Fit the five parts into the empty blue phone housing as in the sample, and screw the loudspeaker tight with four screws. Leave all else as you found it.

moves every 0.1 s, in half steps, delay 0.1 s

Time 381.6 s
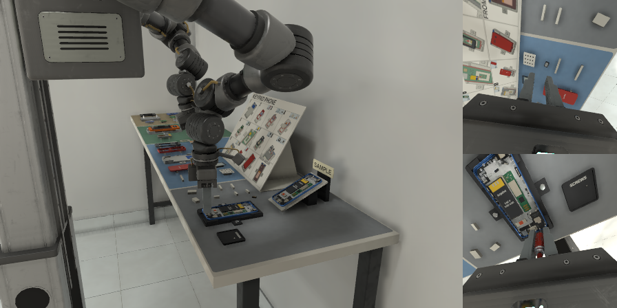C516 R487596453500600500532500405015e529500419 L480574535532594515410535475022e450480584

R500500500500368500500e499498502
R500498500500368500500e499504497
R498500499500368500500
R498500499500368500500e499504497
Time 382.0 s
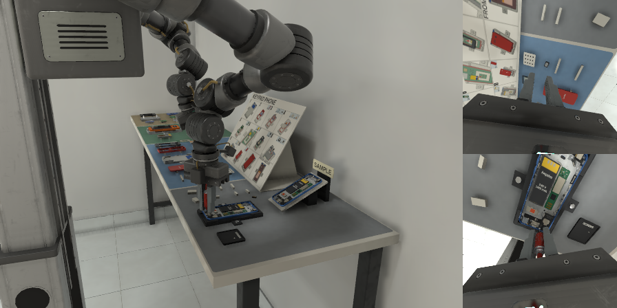C516 R487596453500600500594500466015e529500420 L480574535532594515410535474022e450480584

R500500500500378500500 Le506494499
R500500500500420500500
R500500500500464500500
R500502500
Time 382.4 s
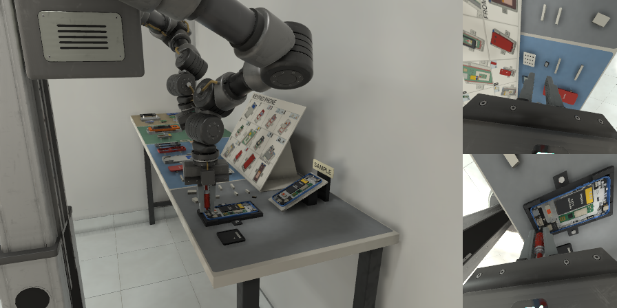C516 R486596454500600500597500523015e529499420 L480574535532594515410535475022e450479584

R500504500500510500500
R500504500500550500500
R501502498500596500500
R501502498500622500500e498528480
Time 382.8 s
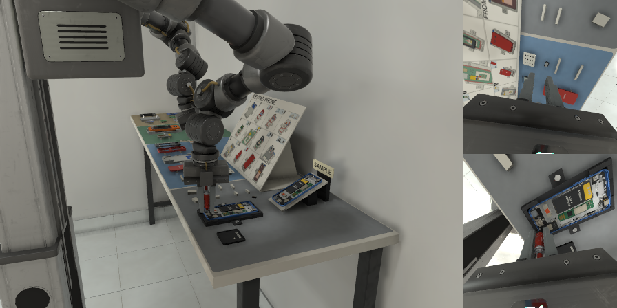C516 R487597454500600500600500493015e529502419 L480574535532594515410535475022e450479584

R501502498500630500500
R501502498500630500500e494526482
R500502500501632498500e498514492
R498504499501632498500e500502500
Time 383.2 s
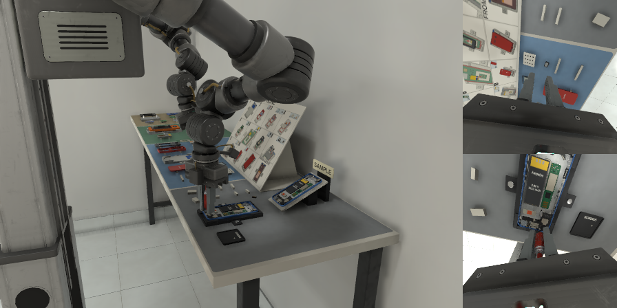C516 R487597453500600500558500418015e528506415 L480574535532594515410535474022e450479584

R498504499500632500500e499500502
R500502500502632501500e499502497
R500502500502632501500e499504497
R500502500500632500500e502498501
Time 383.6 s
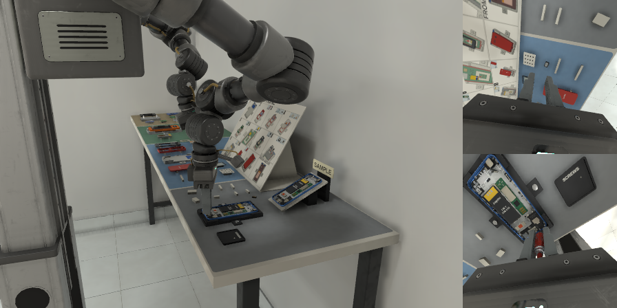C516 R487597453500600500472500404015e528506415 L480574535532594515410535474022e451479584

R500502500500632500500e498504499
R498502499500630500500e500500500
R498502499502630501500e500504496
R498502499502632501500e502496501
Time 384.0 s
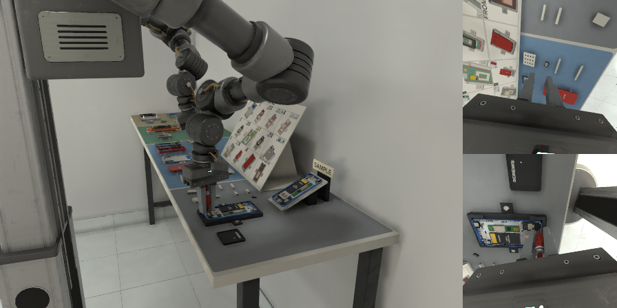C516 R487597453500600500408500461015e528506416 L480574535532594515410535474022e451479584

R498502499502632501500e499506494
R500502500500632500500e497512493
R500504500500622500500e496518488
R500504500500582500500
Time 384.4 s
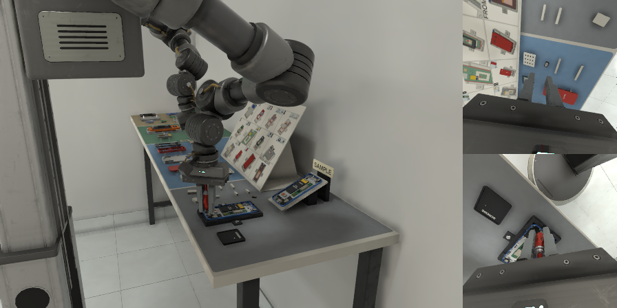C516 R486597453500600500411500546015e528508415 L480574535532594515410535475022e451479584

hold
hold
hold
R501500498
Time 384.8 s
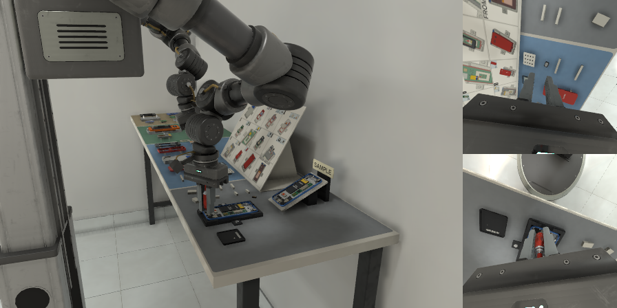C516 R486597453500600500420500559015e528509414 L480574535532594515410535475022e450479584

R501496498500492500500
R500496500500450500500
R500496500500404500500e508472517
R500498500500376500500
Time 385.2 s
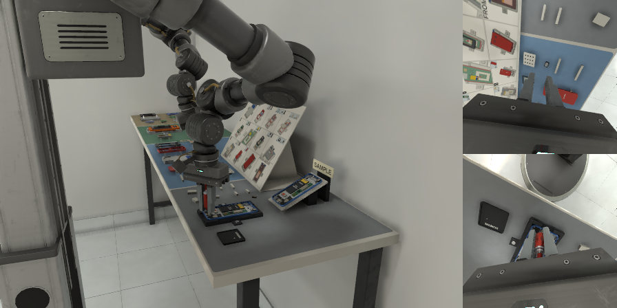C516 R486597453500600500405500532015e528506415 L480574535532594515410535475022e450479584

R500498500500370500500
R500500500499370502500
R500500500500368500500e502482513
R500500500498368499500
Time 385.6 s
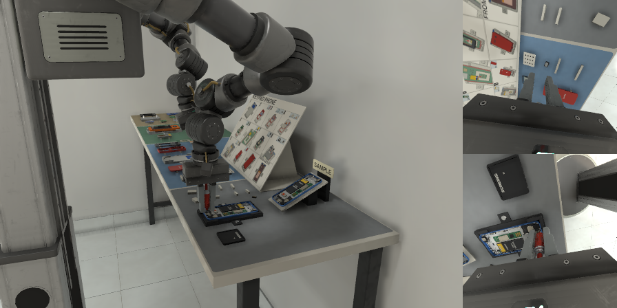C516 R487596453500600500415500447015e529501419 L480574535532594515410535475022e451479584

R498500499498368499500e498498503
R500498500500370500500e499502497
R500500500500368500500e501504494
R500500500500370500500e501504498
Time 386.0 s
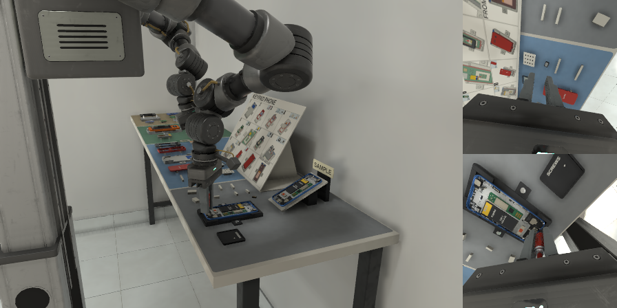C516 R487596453500600500488500401015e529500419 L480574535532594515410535475022e450479584

R500500500500368500500e501498503
R500500500500370500500e501500498
R500498500500368500500e502494501
R500500500500368500500e499504497
